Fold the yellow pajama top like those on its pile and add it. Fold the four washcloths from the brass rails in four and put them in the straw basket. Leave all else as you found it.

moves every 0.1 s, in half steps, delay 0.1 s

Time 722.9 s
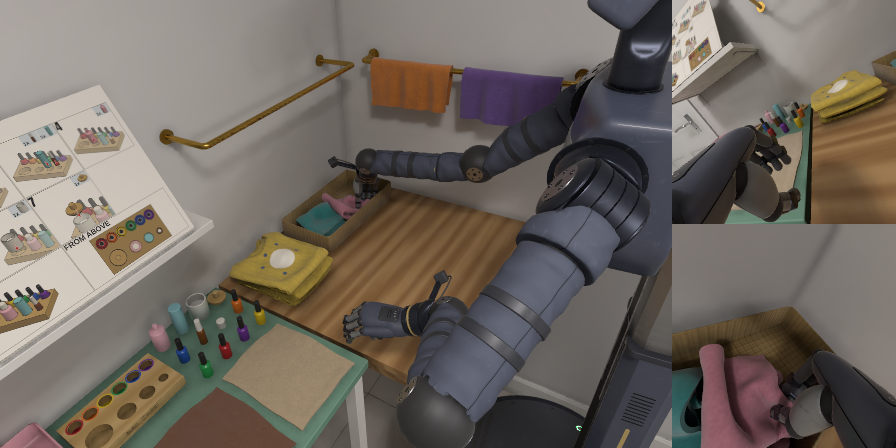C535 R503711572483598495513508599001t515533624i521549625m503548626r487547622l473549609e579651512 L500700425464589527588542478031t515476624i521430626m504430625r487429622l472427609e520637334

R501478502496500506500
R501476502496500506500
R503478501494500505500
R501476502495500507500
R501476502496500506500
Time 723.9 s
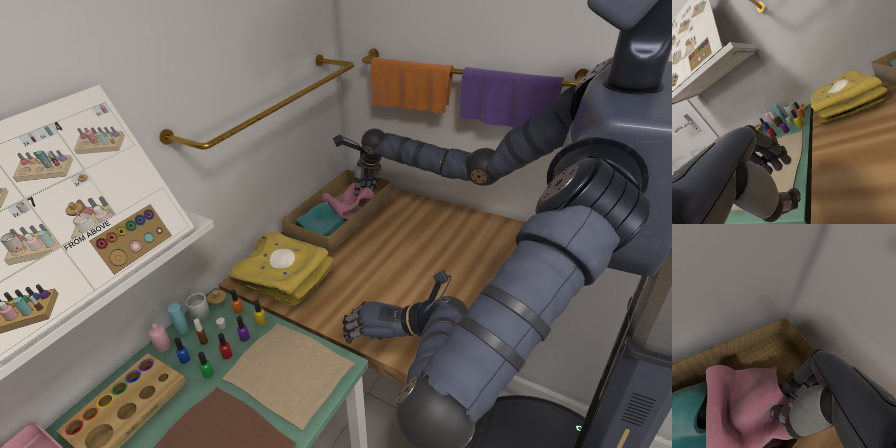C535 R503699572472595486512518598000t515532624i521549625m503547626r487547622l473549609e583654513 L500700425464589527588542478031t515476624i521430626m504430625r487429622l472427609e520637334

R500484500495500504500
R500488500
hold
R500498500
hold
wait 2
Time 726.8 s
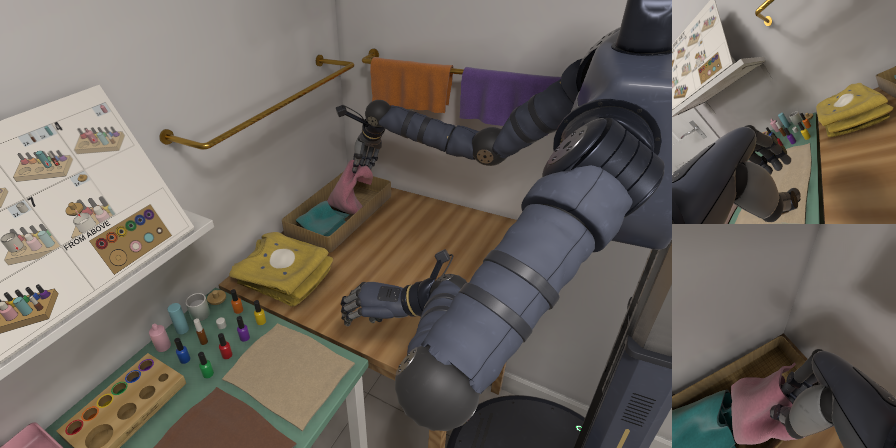C535 R502679572465592482510522597000t515532624i521549625m503547625r487547622l473549609e586641516 L500686425464589527588542478031t515476624i521430626m504430625r487429622l472427609e520623334

R501460493490496520500e528510513
R499458489489496523500
R498460487489496523500 L500500500
R498460487489496523500
R498460487491496522500
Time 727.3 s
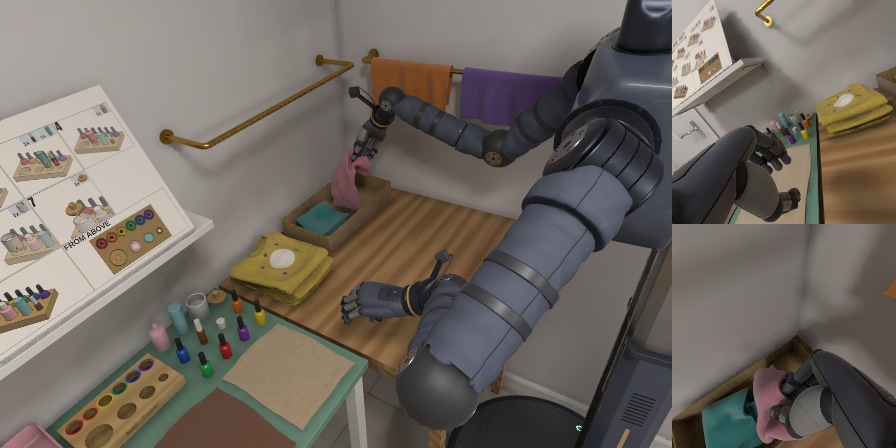C535 R502669569449581473501532595000t515532624i521548625m504547625r487547622l473549609e593644518 L501686425464589527588542478031t515476624i521430626m504430625r487429622l472427609e520623334

R500464487491496522500
R500462487491496522500
R499462485492498520500
R499458483496500515500
R499458480497500512500e513502505
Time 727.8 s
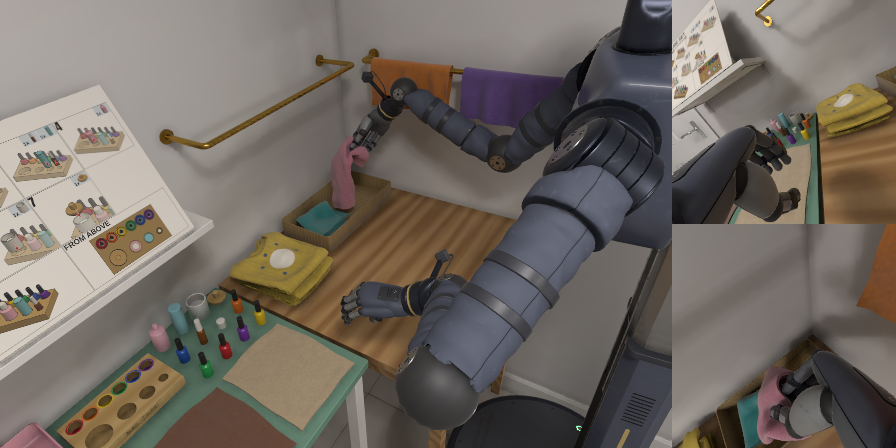C535 R501657565434566465491539592000t516532624i521548625m504546625r487547622l473549609e596647516 L501686425464589527588542478031t515476624i521430626m504430625r487429622l472427609e520623334

R500456478499500512500e520502515
R502458477499500512500e516504506
R501458475499500512500e506506495
R501458475498500514500
R500462473498502514500
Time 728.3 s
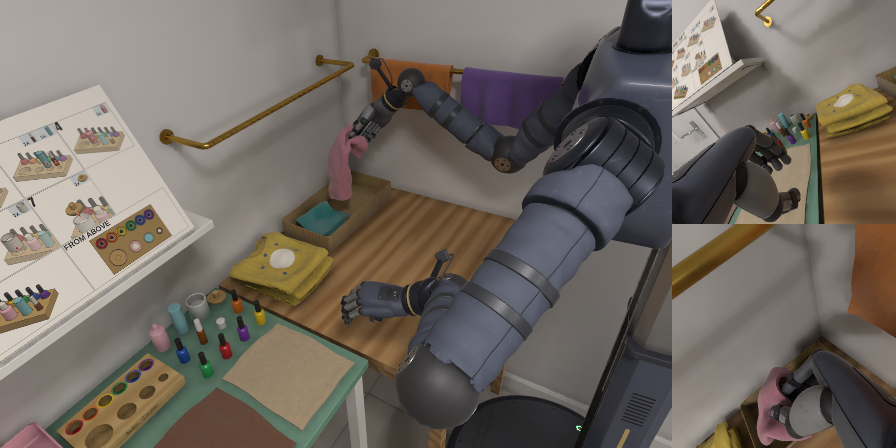C535 R501645559427559465487539591000t516532624i521548625m504546625r487547622l473549609e599648516 L501686425464589527588542478031t515476624i521430626m504430625r487429622l472427609e520623334

R502466472499502512500e512508497
R502472472499500512500e521506508
R505478473499500512500e522508500
R507486472499500512500
R506490471500502509500
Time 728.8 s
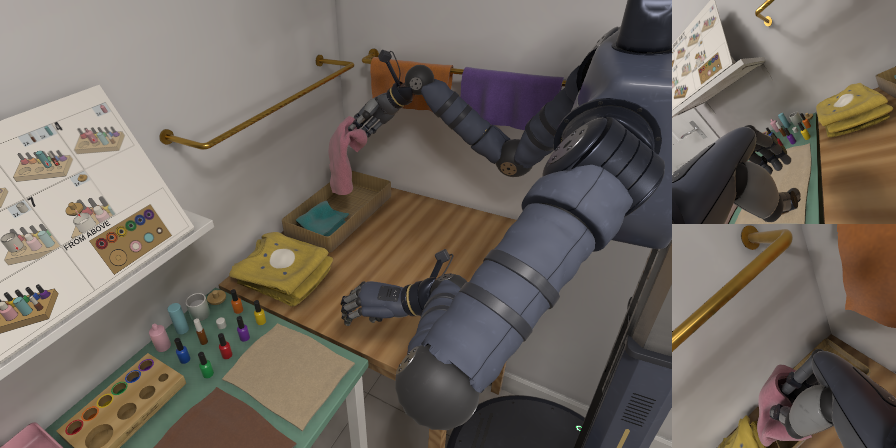C535 R501637551421550465484538591000t516532624i521548625m504546625r487547622l473549609e602650515 L501686425464589527588542478031t515476624i521430626m504430625r487429622l472427609e520623334

R507492468501502506500
R508492465501502506500e520512491
R510494466501502506500e529510501
R515494466501504506500e527512496
R517494465501504506500
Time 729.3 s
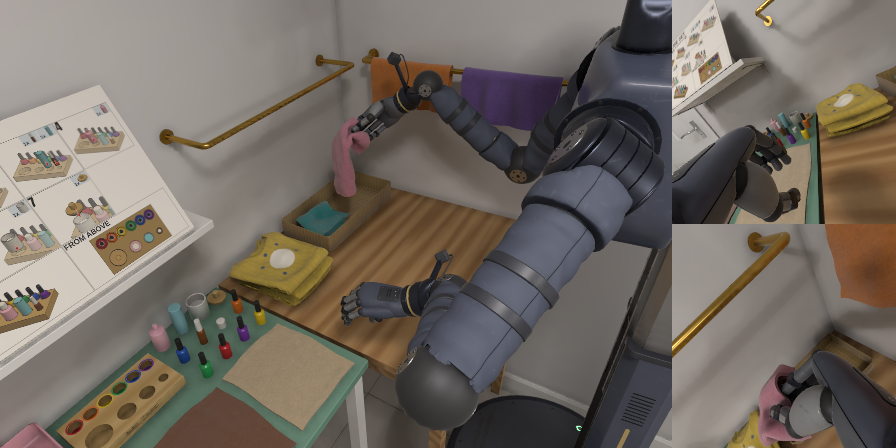C535 R503635543417545468484536592000t516532624i521548625m504546625r487547622l473549609e607654512 L500686425464589527588542478031t515476624i521430626m504430625r487429622l472427609e520623334

R517496461501502506500
R516496459501502506500
R518496458501502506500e527512487
R520496459501502506500e535508499
R525498459501504506500e534510493
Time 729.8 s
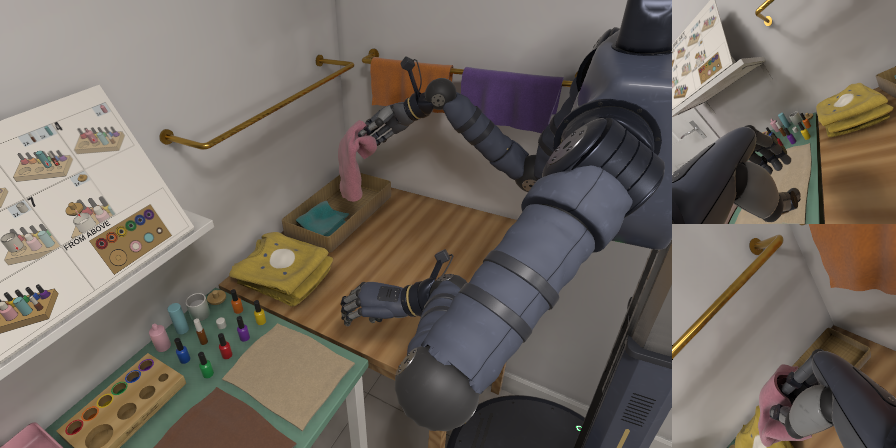C535 R508633532414541471485534593000t516532624i521548625m504546625r487547622l473549609e613658506 L500686425464589527588542479031t515476624i521430626m504430625r487429622l472427609e520623334

R525498455501504506500
R524498453501502506500
R524498453501502506500e532508483
R524498457500502504500e535502499
R523500465500502504500e531504494
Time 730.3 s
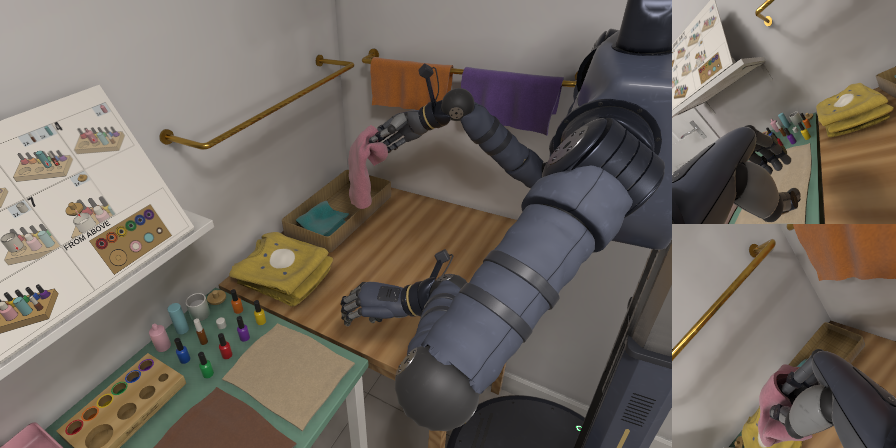C535 R514633521411536474486533593000t516532624i521548625m504546625r487547622l473549609e621661502 L500686425464589527588542479031t515476624i521430626m504430625r487429622l472427609e520623334

R519500471500502504500e522506485
R513500476
hold
hold
R500500500
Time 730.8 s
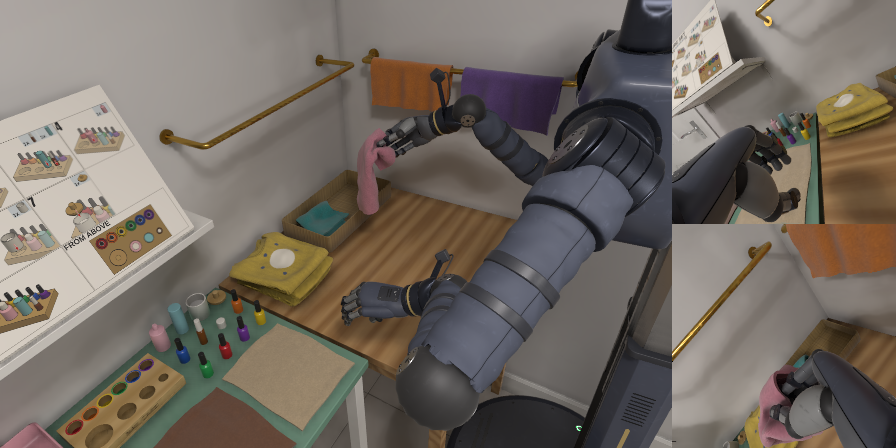C535 R518633515409534475486532594000t516532624i521549625m504546625r487547622l473549609e626662499 L501686425464589527588542479031t515476624i521430626m504430625r487429622l472427609e520623334

hold
hold
hold
hold
hold
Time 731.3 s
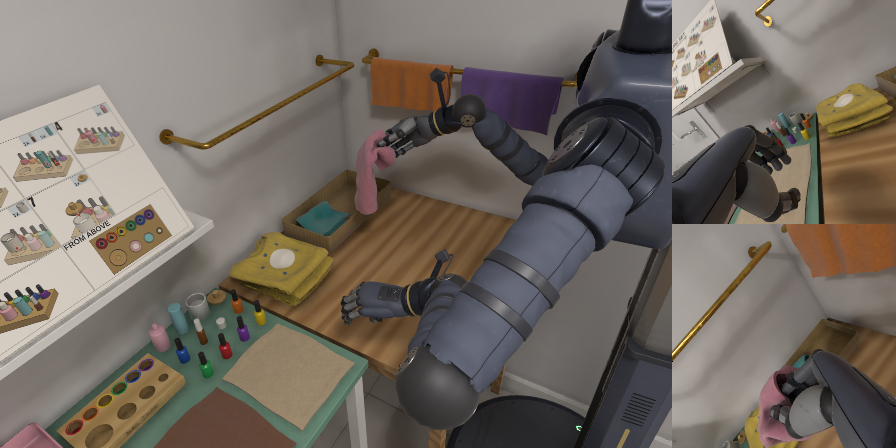C535 R518633515409534475486532594000t516532624i521549625m504546625r487547622l473549609e626662499 L501686425464589527588542478031t515476624i521430626m504430625r487429622l472427609e520623334

hold
hold
hold
hold
R500500500
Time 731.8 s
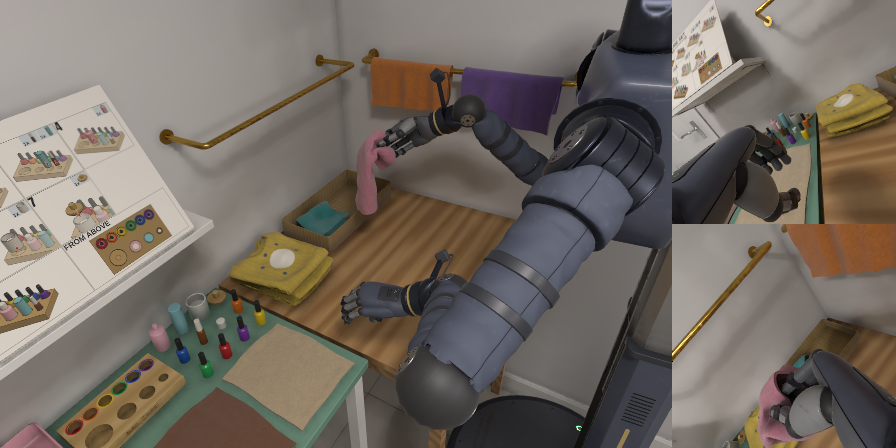C535 R518633515410534475486532594000t516532624i521549625m504546625r487547622l473549609e626662499 L501686425464589527588542478031t515476624i521430626m504430625r487429622l472427609e520623334

hold
hold
hold
hold
hold
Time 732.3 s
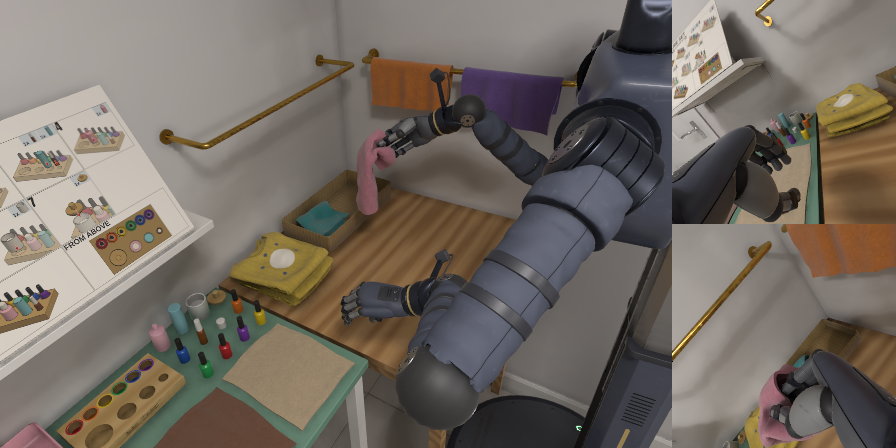C535 R518633515409534475486532594000t516532624i521549625m504546625r487547622l473549609e626662499 L501686425464589527588542478031t515476624i521430626m504430625r487429622l472427609e520623334

hold
hold
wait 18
L501500502
L503500510502502499500
L505502529507504497500e503514507
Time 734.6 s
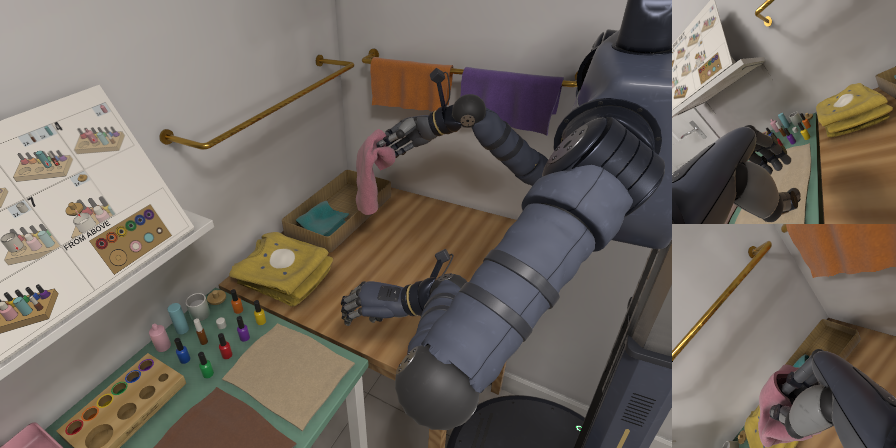C535 R518633515410534475486532594000t516532624i521549625m504546625r487547622l473549609e626662499 L501686425464589528588542478031t515476624i521430626m504430625r487429622l472427609e520623334

L509504551515508490500e511526513
L517506572523510487500e516538519
L520502588528512484500e522548527
L521496601533512480500e532556529
L521492603536512478500e541562531
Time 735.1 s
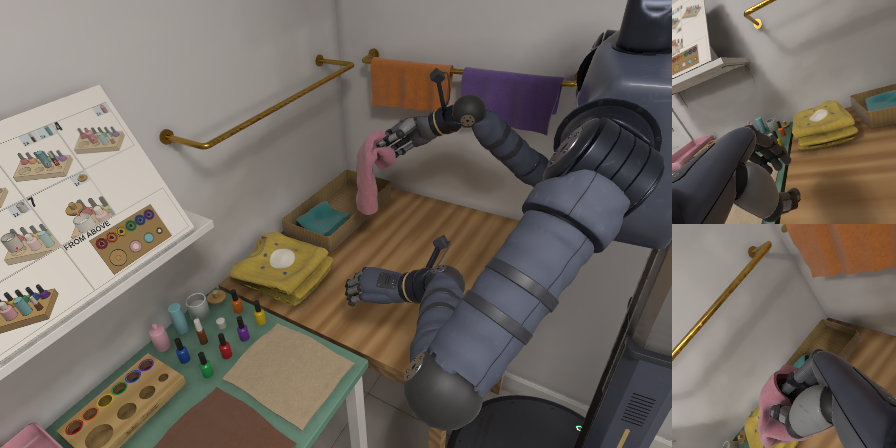C535 R518633515410534475486532594000t516532624i521549625m504546625r487547622l473549609e626662499 L505687444476586546590537478031t515476624i521430626m504430625r487429622l472427609e523631339

L517486600540510477500e551566533
L513482591542506476500e560566533
L504480578543502475500e568562532
L495482560542500476500e574556529
L489488543538496477500e576550526
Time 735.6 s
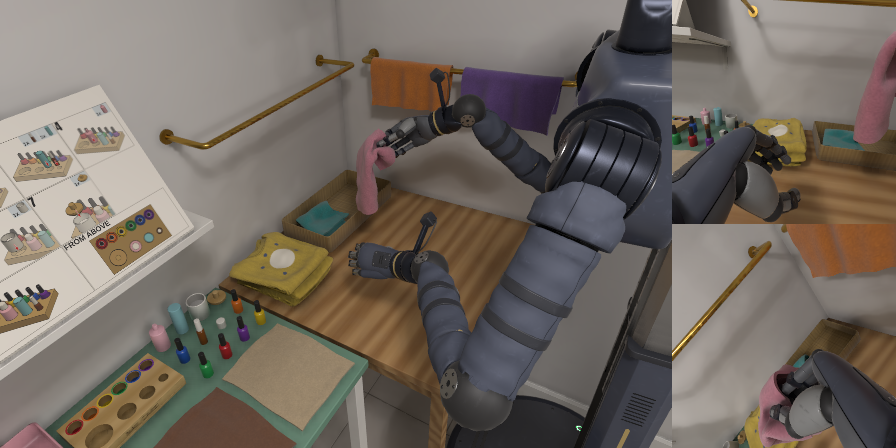C535 R518633515410534475486532594000t516532624i521549625m504546625r487547622l473549609e626662499 L508682469497566575596523483031t515476624i521430626m504430625r487429622l472427609e537648348

L485492525534494479500e576542524
L483496510532492483500e569534520
L485502501524492486500e561524515
L487504495517494490500e548518512
L490504494512496492500
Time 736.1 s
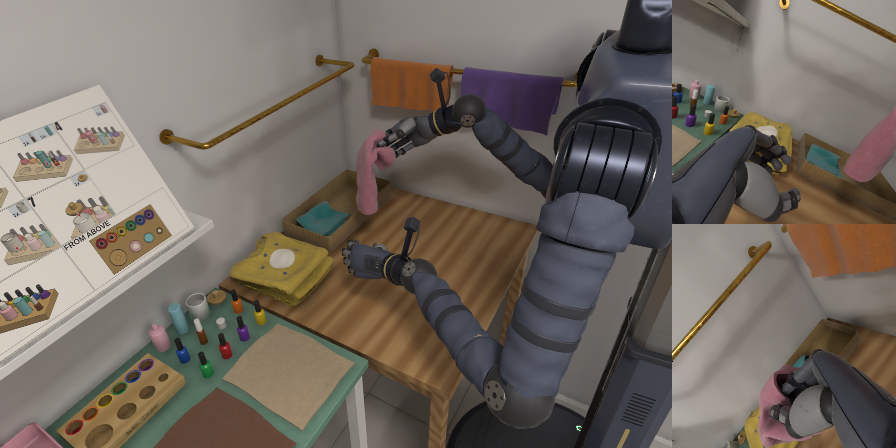C535 R518633515409534475486532594000t516532624i521549625m504546625r487547622l473549609e626662499 L505680474502543590599510493031t515476624i521430626m504430625r487429622l472427609e554658354

hold
L497500499502498499500
hold
hold
hold
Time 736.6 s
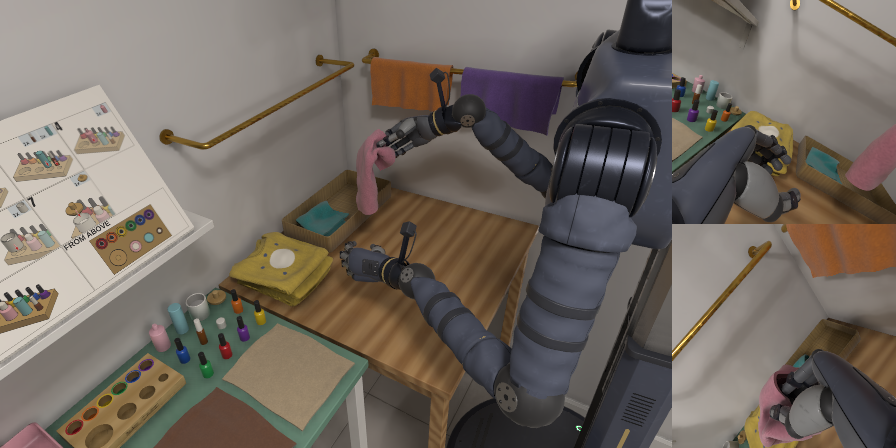C535 R518633515410534475486532594000t516532624i521549625m504546625r487547622l473549609e626662499 L503681473501539592600508495031t515476624i521430626m504430625r487429622l472427609e559659355

hold
R498500496502496499500
R494500492504490498500
R490500485507484497500e494496512
R487502477510476493500e490494516
R484502472514466491500e488490526
R482502467519458489500e488484539
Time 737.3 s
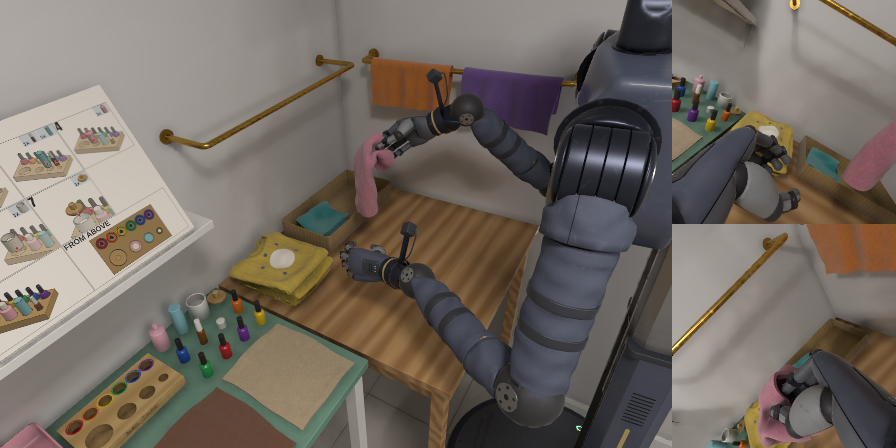C535 R516633511414538466476528593000t516532624i521549625m504546625r487547622l473549609e625661502 L504681473501539592600508495031t515476624i521430626m504430625r487429622l472427609e559659355

R482504462525450488500e486480549
R485506460532444489500e485476556
R488508461538440491500e486472560
R492508464544438495500e489466561
R496508469548436499500e494464561
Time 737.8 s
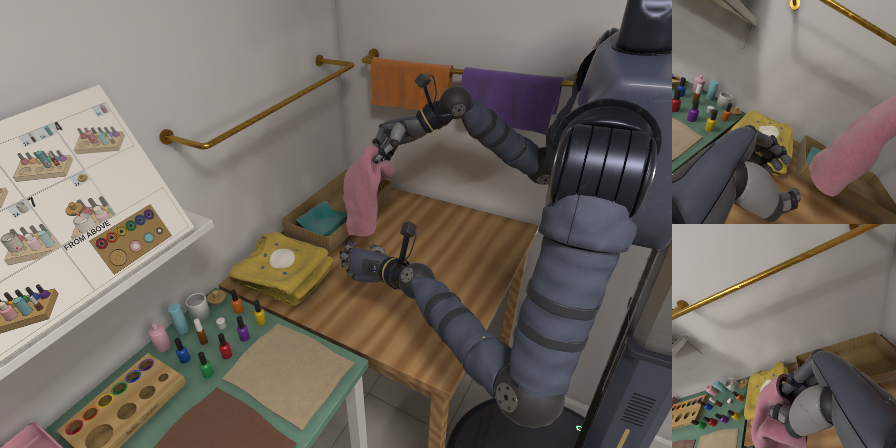C535 R513635501440558445438510578000t517532624i521548625m504545624r487547622l473549609e621655515 L503681473501539592600508495031t515476624i521430626m504430625r487429622l472427609e559659355

R501506475554438505500e499464558
R503506483554440512500e505464553
R505504491552444517500e512466548
R500500500500500500500
hold
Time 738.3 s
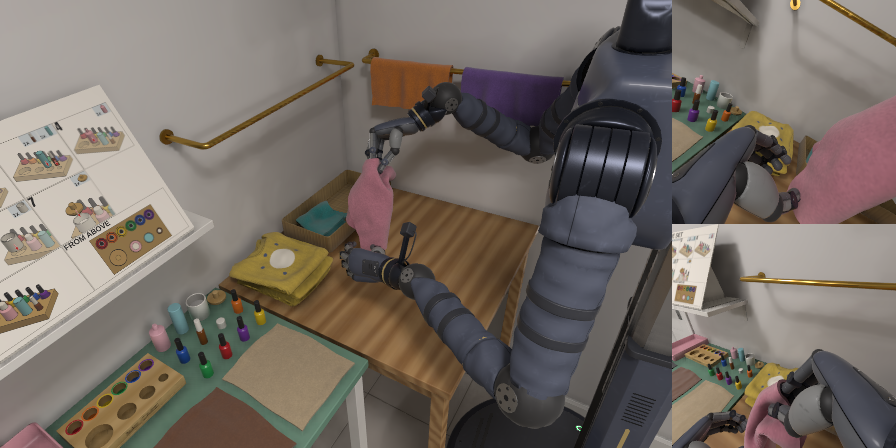C535 R513638495462577449411485543000t519533624i521549625m504544624r487547622l473549609e620648526 L503681473501539592600508495031t515476624i521430626m504430625r487429622l472427609e559659355

hold
hold
hold
hold
hold
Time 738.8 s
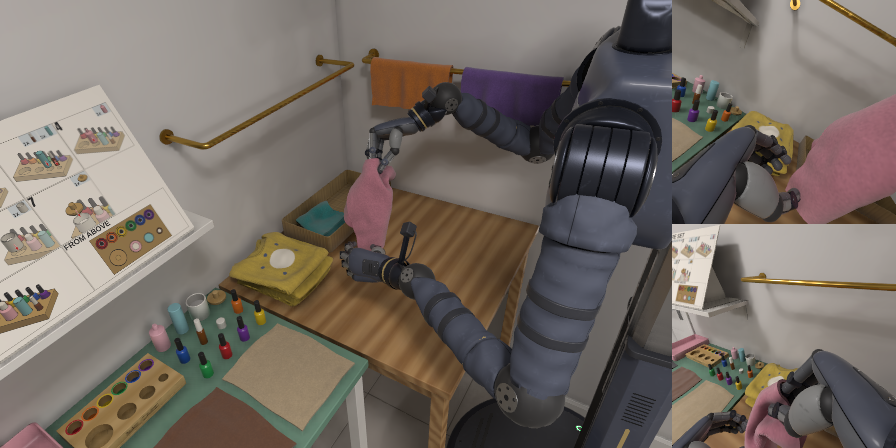C535 R513638495463577449411485542000t519533624i521549625m504544624r487547622l473549609e620648526 L503681473501539592600508495031t515476624i521430626m504430625r487429622l472427609e559659355

hold
hold
hold
hold
hold
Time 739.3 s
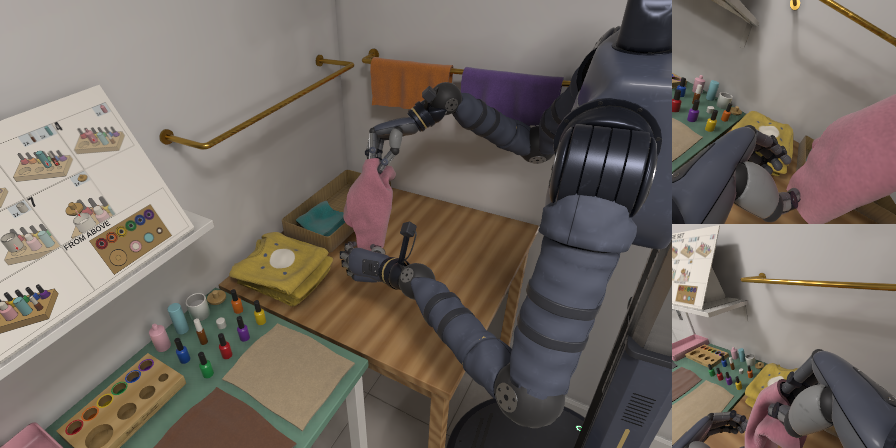C535 R513638495462577449411485542000t519533624i521549625m504544624r487547622l473549609e620648526 L503681473501539592600508495031t515476624i521430626m504430625r487429622l472427609e559659355

hold
hold
hold
hold
hold
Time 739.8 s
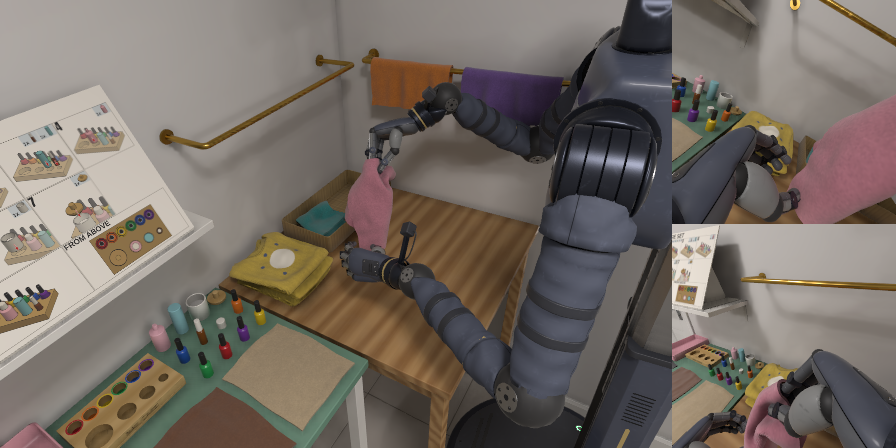C535 R513638495462577449411485542000t519533624i521549625m504544624r487547622l473549609e620648526 L503681473501539592600508495031t515476624i521430626m504430625r487429622l472427609e559659355

hold
hold
hold
hold
hold
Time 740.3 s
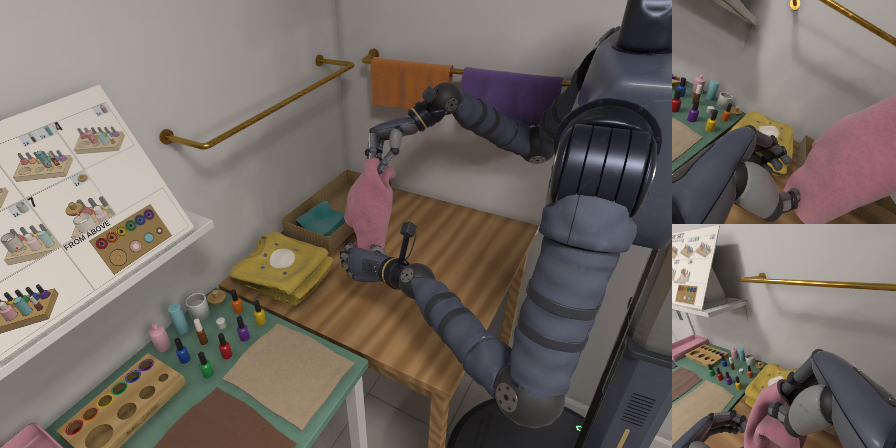C535 R513638495462577449411485542000t519533624i521549625m504544624r487547622l473549609e620648526 L503681473501539592600508495031t515476624i521430626m504430625r487429622l472427609e559659355

hold
hold
hold
hold
hold
hold
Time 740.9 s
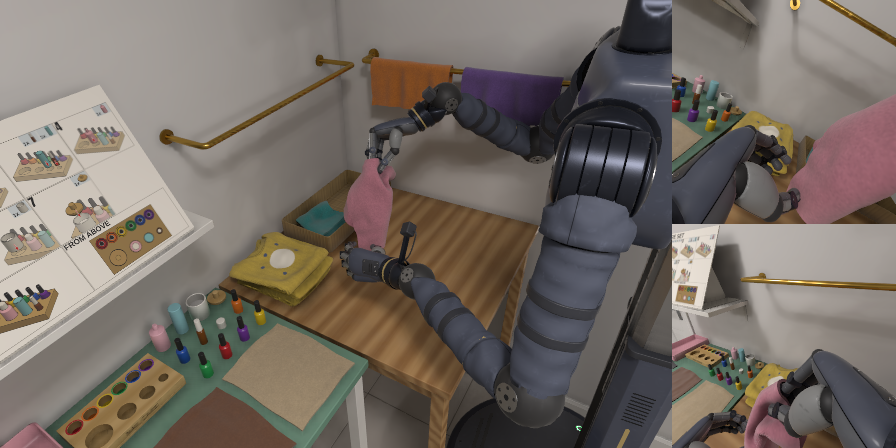C535 R513638495462577449411485542000t519533624i521549625m504544624r487547622l473549609e620648526 L503681473501539592600508495031t515476624i521430626m504430625r487429622l472427609e559659355

hold
hold
hold
hold
Re498506492
Re493520472
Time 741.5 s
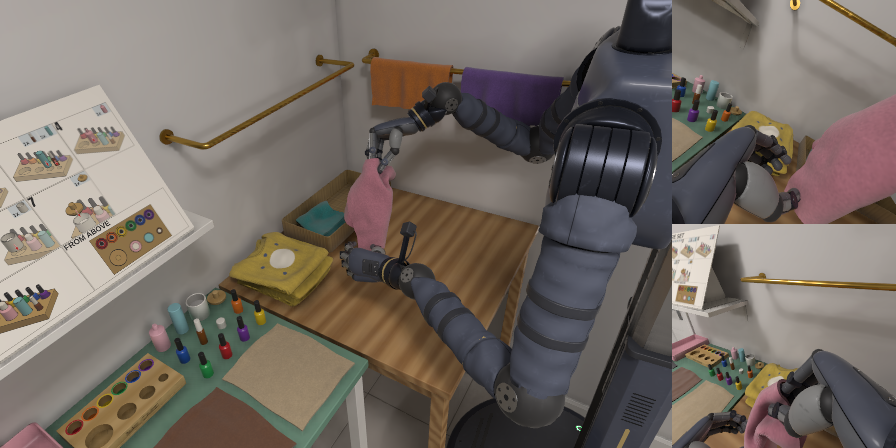C535 R513638495462577449411485542000t519533624i521549625m504544624r487547622l473549609e620648526 L503681473501539592600508495031t515476624i521430626m504430625r487429622l472427609e559659355

Re487530451
Re485534441
Re481530438
Re486520456
hold
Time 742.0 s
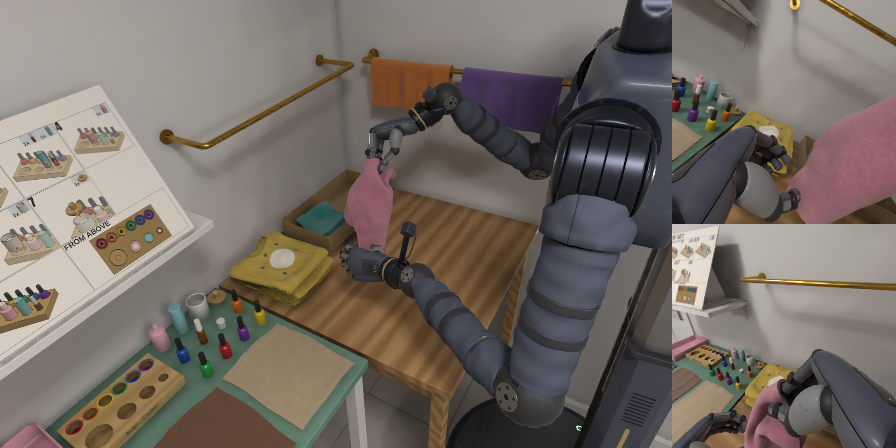C535 R513638495462577449411485542000t519533624i521549625m504544624r487547622l473549609e617655514 L503681473501539592600508495031t515476624i521430626m504430625r487429622l472427609e559659355

hold
hold
hold
hold
hold
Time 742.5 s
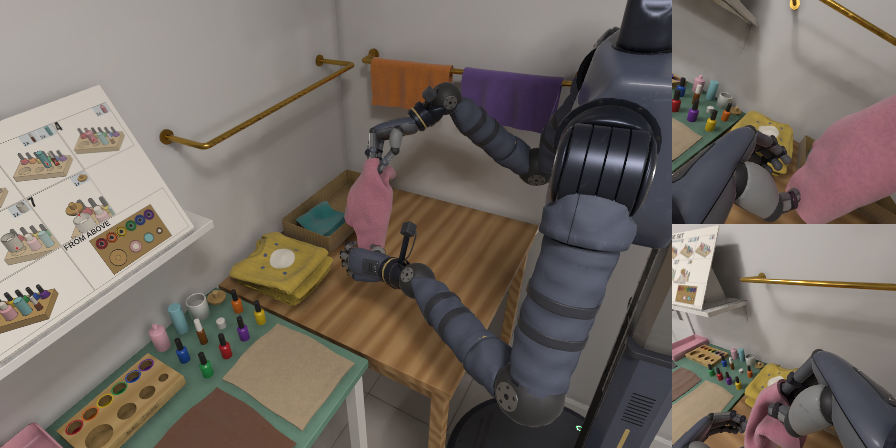C535 R513638495462577449411485542000t519533624i521549625m504544624r487547622l473549609e616656512 L503681474501539592600508495031t515476624i521430626m504430625r487429622l472427609e559659355

hold
hold
hold
hold
hold
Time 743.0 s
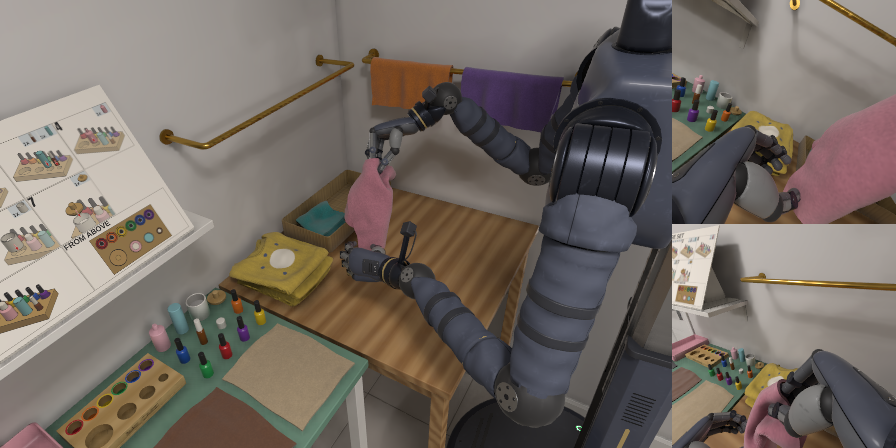C535 R513638495462577449411485542000t519533624i521549625m504544624r487547622l473549609e616656512 L503681473501539592600508495031t515476624i521430626m504430625r487429622l472427609e559659355

hold
hold
hold
hold
hold
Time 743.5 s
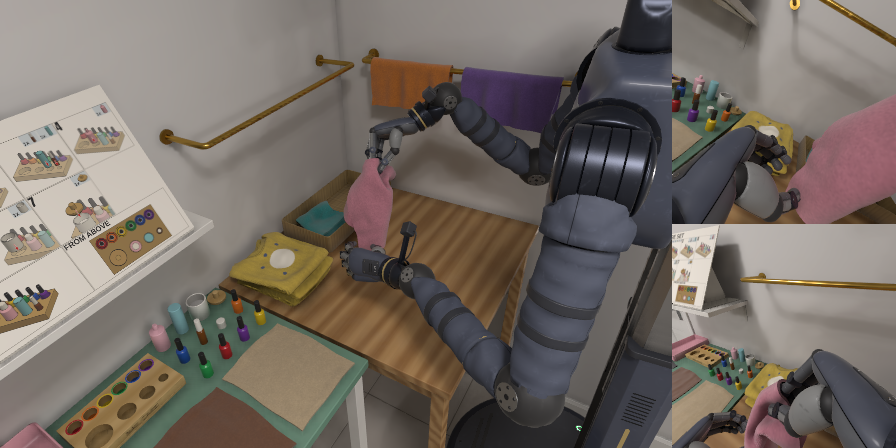C535 R513638495462577449411485542000t519533624i521549625m504544624r487547622l473549609e616656512 L503681473501539592600508495031t515476624i521430626m504430625r487429622l472427609e559659355

hold
hold
hold
hold
hold
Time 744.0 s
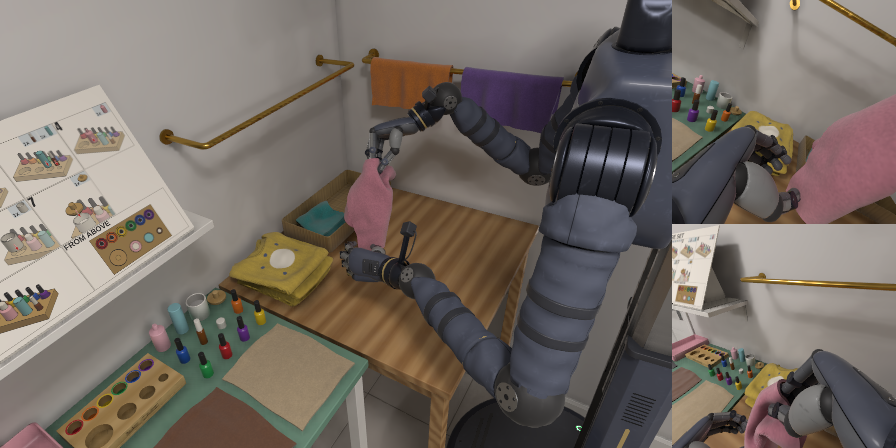C535 R513638495462577449411485542000t519533624i521549625m504544624r487547622l473549609e616656512 L503681473501539592600508495031t515476624i521430626m504430625r487429622l472427609e559659355

hold
hold
hold
hold
L497500499501504497500t500501500i500499500m500499500r500499500l500499500
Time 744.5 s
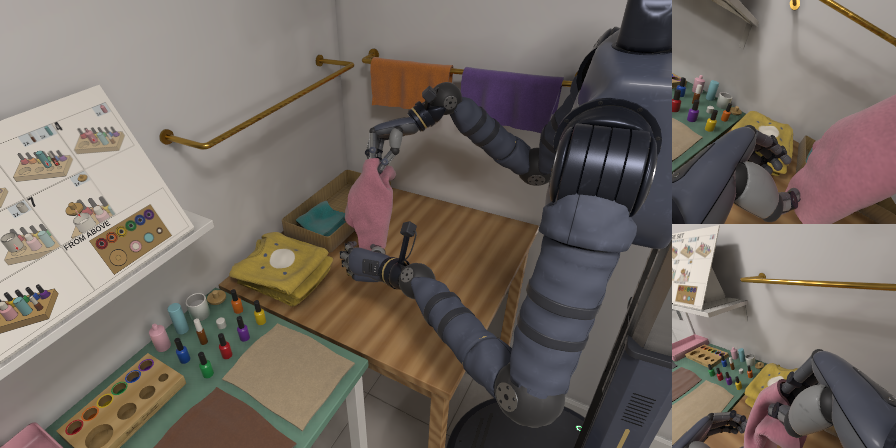C535 R513638495462577449411485542000t519533624i521549625m504544624r487547622l473549609e616656512 L503681473501539592600508495031t515476624i521430626m504430625r487429622l472427609e559659355

L493502499502508495500
L488506497503512492500
L485508496502516490500
L484508494503520488500
L482508495505522487500
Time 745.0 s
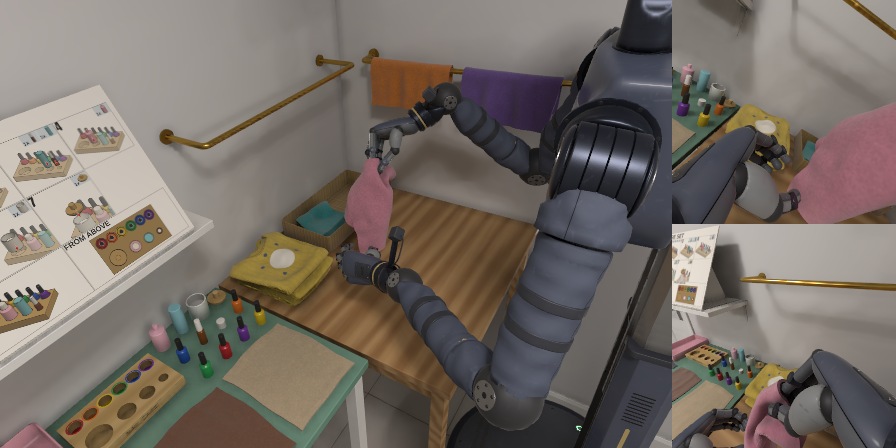C535 R513638495462577449411485542000t519533624i521549625m504544624r487547622l473549609e616656512 L501682473513537592599501485033t515477624i521429626m504429625r487428622l472426609e550656352

L481508498505522487500
L482508500505522487500
L484510499504522485500
L485510501502522486500
L486508502503522488500
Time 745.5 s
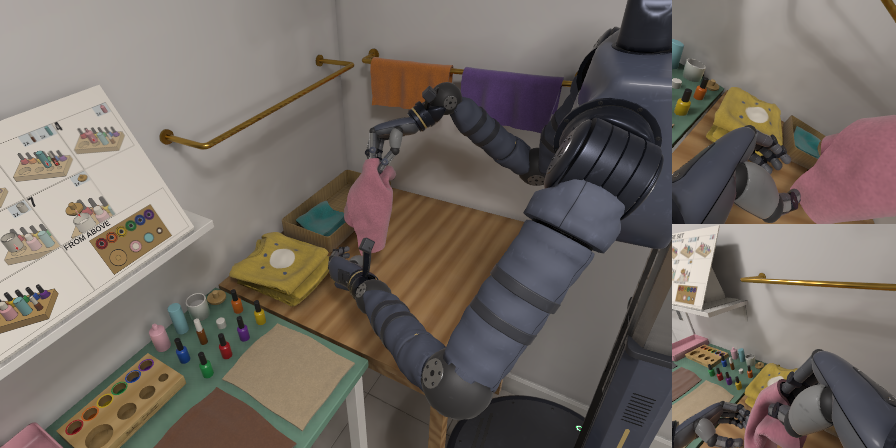C535 R513638495462577449411485542000t519533624i521549625m504544624r487547622l473549609e616656512 L498684473536530588593490465033t515477624i521429626m504429625r487428622l472426609e531645350

L487508506505522487500
L488510508504522485500
L489508510503522488500
L489508510503520488500
L490510511504520485500
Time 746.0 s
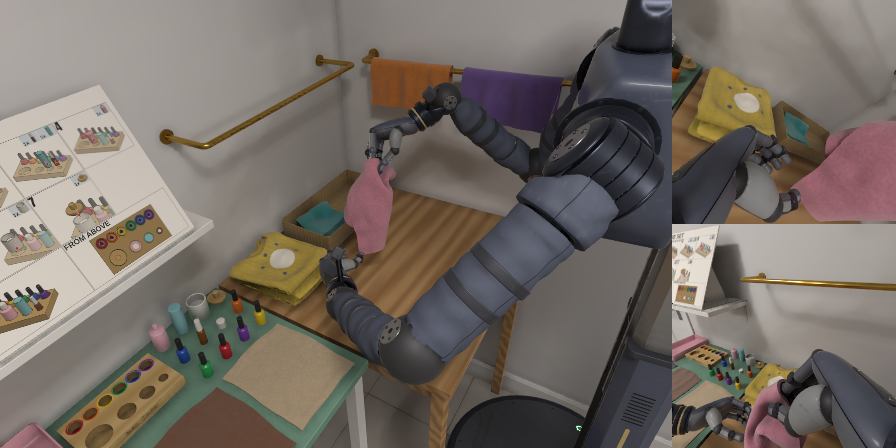C535 R513638495462577449411485542000t519533624i521549625m504544624r487547622l473549609e616656512 L495686474556521580583481447033t515477624i521429626m504429625r487428622l472426609e517635358

L490510511504522485500
L491508513503522488500
L492508515504520489500
L493506514504518489500
L496504511502514490500
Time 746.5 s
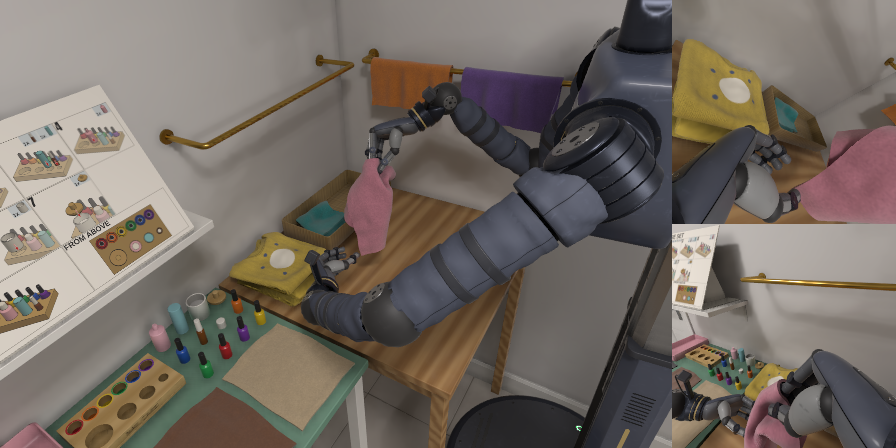C535 R513638495462577449411485542000t519533624i521549625m504544624r487547622l473549609e616656512 L493688477572510569568473432033t515477624i521429626m504429625r487428622l472426609e512633372

L499504507501510493500
hold
L501500502500502500500
hold
hold
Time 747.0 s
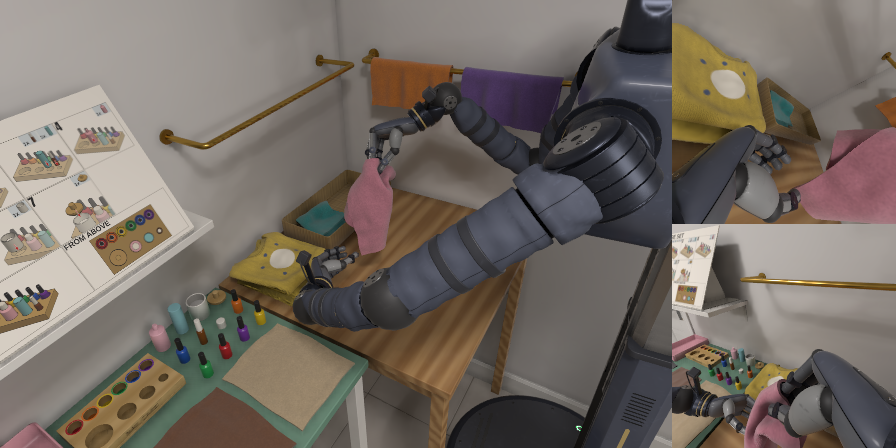C535 R513638495462577449411485542000t519533624i521549625m504544624r487547622l473549609e616656512 L493689478577506564563471427033t515477624i521429626m504429625r487428622l472426609e512633381

R502500499500498500500 L496498497501500502500t500502500i500498500m500498500r500498500l500498500
L492494497502500504500
R500500500500496500500 L488490494504502505500t500502500
R499498498500494500500 L488488493504502505500
R501498497500494500500 L485488492505502506500
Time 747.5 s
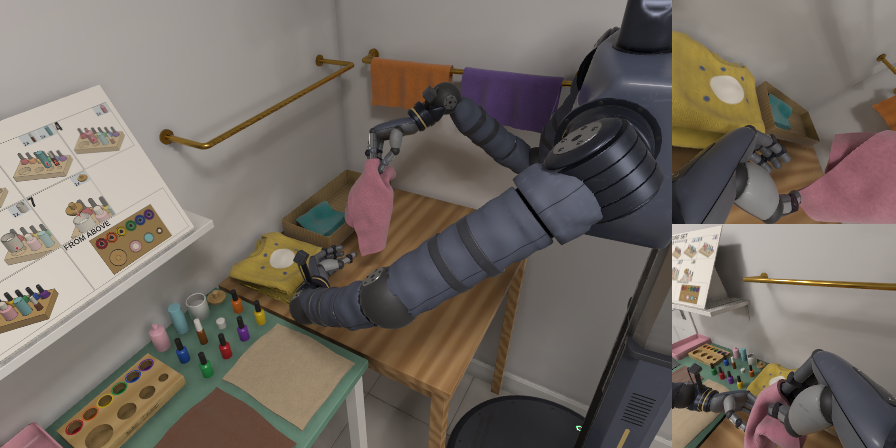C535 R513638495463577448410485541000t519533624i521549625m504544624r487547622l473549609e616656512 L492688478577507563563474427037t515479624i521427626m504427625r487426622l472424609e511633381

R503500496500494500500 L483486493506504508500
R503500496500494500500 L486484493506504508500
R502500495500494500500 L487482495505504506500
R502500495500494500500 L489482496505502506500
R502500495500494500500 L490482498506502508500
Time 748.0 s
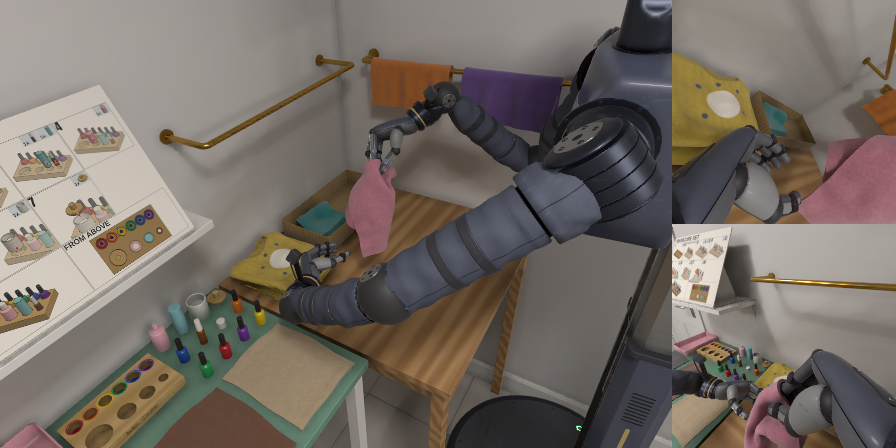C535 R514638493467577446408485535000t519533624i521549625m504544624r487547622l473549609e616655514 L487683475578509561562482423037t515480624i521427626m504427625r487426622l472424609e510631382

R502498495500494500500 L493484499506504508500
R503498492500492500500 L493482499506504508500
R503500492500490500500 L496482502508504507500
R503500492500488500500 L496482502509504509500
R503498492500484500500 L499480503510506511500
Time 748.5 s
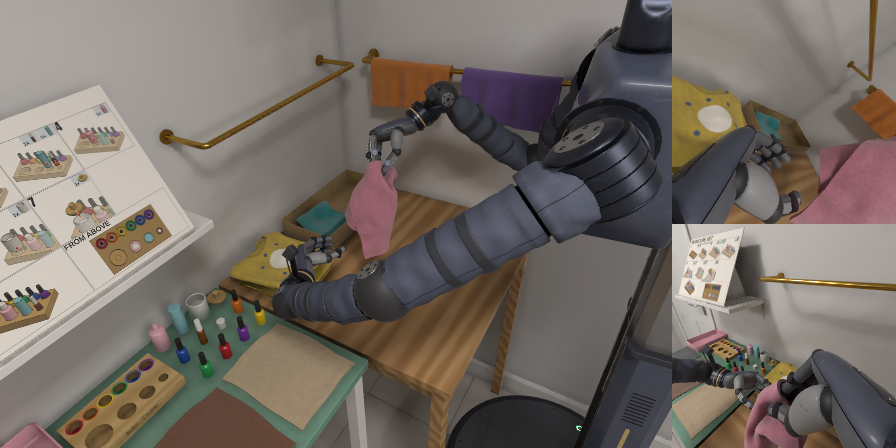C535 R515638492471577444405485529000t519533624i521549625m504544624r487547622l473549609e616654515 L486679475580511559560492421037t515480624i521427626m504427625r487426622l472424609e509630382

R503498492500484500500 L497480504510506511500
R504500489500484500500 L498480505510504511500
R503500488500484500500 L501478506510504511500
R505500487500484500500 L503478505511506513500
R505500487500484500500 L503478507511506513500
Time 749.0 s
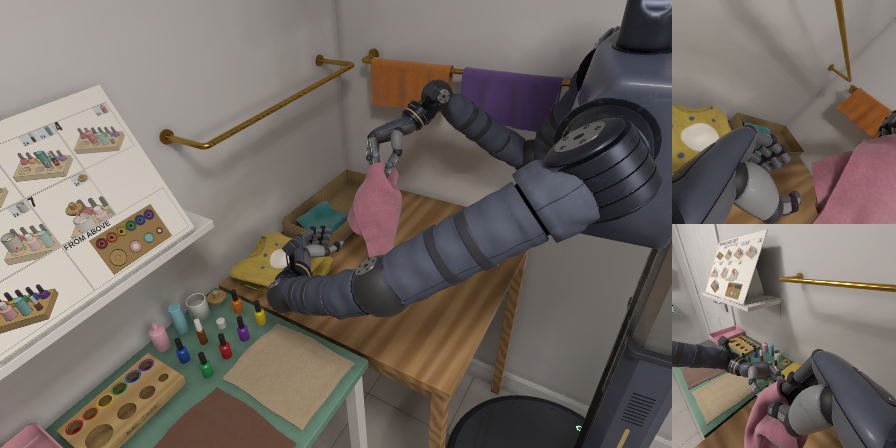C535 R516637489479577440402484514000t519533624i521549625m504543624r487547622l473549609e614653517 L486673476581514557557505418037t515480624i521427626m504427625r487426622l472424609e509629383

R505500487500486500500 L504480509508504512500
R504500489500488500500 L503482507506504508500
R502500490498490501500 L503486505505504506500
R501500493500492500500 L503490505504502505500
L502494504504500503500
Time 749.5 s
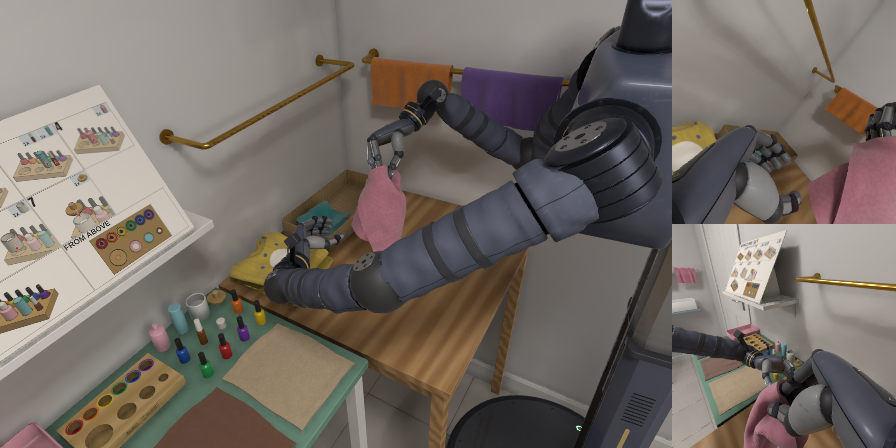C535 R517638486485577438401484504000t519533624i521549625m504543623r487547622l473549609e613652519 L486669478582518555553515416037t515480624i521427626m504427625r487426622l472424609e508628384

R502500499
hold
hold
hold
hold
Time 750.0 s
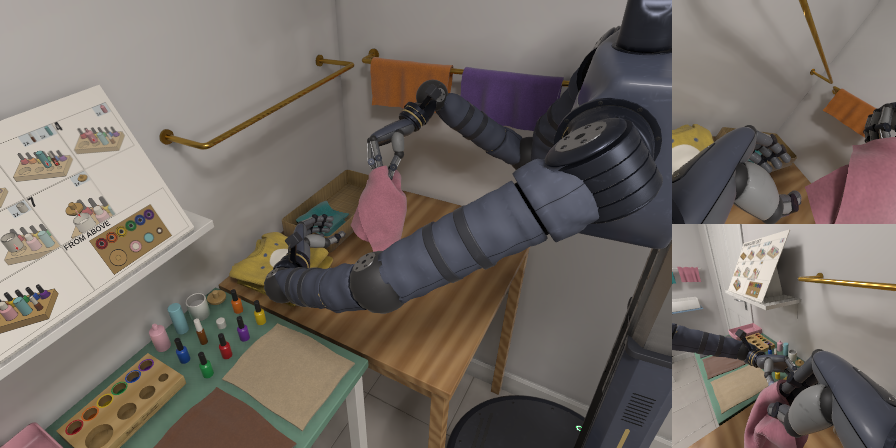C535 R517638485486577438401484502000t519533624i521549625m504543623r487547622l473549609e613651519 L487669479582518555553517417037t515480624i521427626m504427625r487426622l472424609e508628384

hold
hold
hold
hold
hold
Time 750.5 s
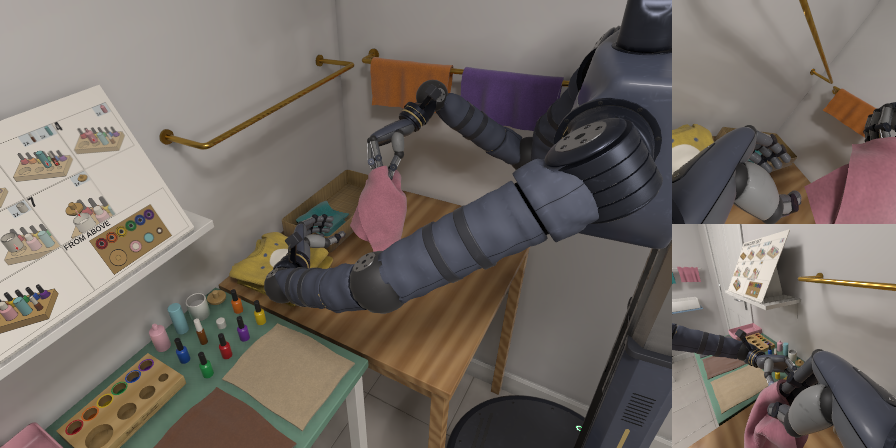C535 R517638485486577438401484502000t519533624i521549625m504543623r487547622l473549609e613651519 L487669479582518555553517417037t515480624i521427626m504427625r487426622l472424609e508628384

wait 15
L504500503500502500500
L506498504
L511498508500502500500
L511498510500504500500
L514498511
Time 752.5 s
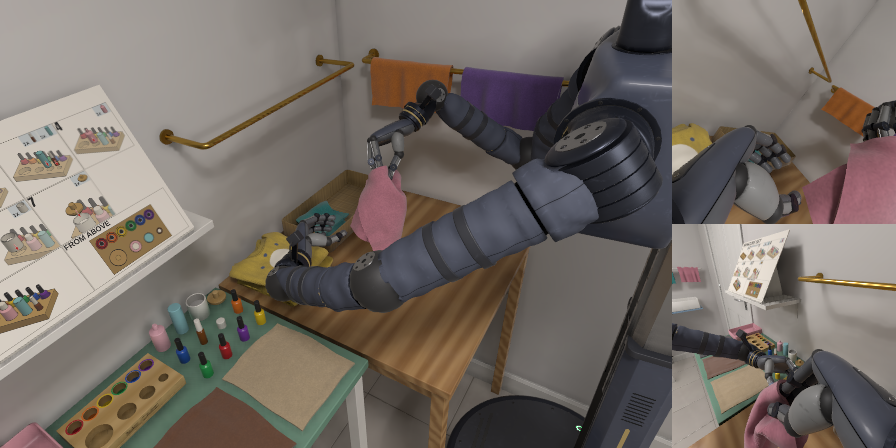C535 R517638485486577438401484502000t519533624i521549625m504543623r487547622l473549609e613651519 L488668480582518554551517416037t515480624i521427626m504427625r487426622l472424609e508628385

L516496510500504500500
L518498509500504500500
L517498507500504500500
L516498506500504500500
L515498504500504500500
